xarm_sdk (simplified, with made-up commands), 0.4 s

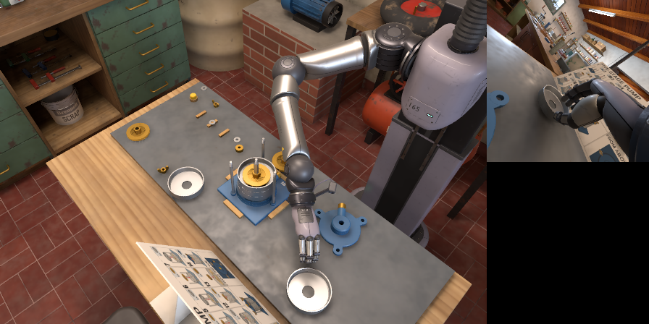R 584 31 933, 29 35 -89, 58 68 45, 22, tips 13 22 104, 18 56 105, 3 56 105, -10 57 102. Base. Camera 937 213 1755, -41 -47 -78, -73 68 -3
arm.set_servo_cartesian([584.1, 30.6, 933.5, 153.1, -0.1, 139.8])
arm.set_gripper_position(230)
arm.move_thumb(12.7, 21.9, 104.5)
arm.move_index(17.8, 56.4, 105.1)
arm.move_middle(3.5, 56.3, 105.0)
arm.move_ring(-10.2, 56.9, 102.0)
base.move(0.0, 0.0, 0.0)

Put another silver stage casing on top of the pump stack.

arm.set_servo_cartesian([596.5, 43.0, 906.7, 153.1, -0.1, 139.8])
arm.set_gripper_position(235)
arm.move_thumb(12.8, 21.6, 104.5)
arm.move_index(17.7, 56.3, 105.5)
arm.move_middle(3.4, 57.3, 104.8)
base.move(0.0, -0.2, 0.0)
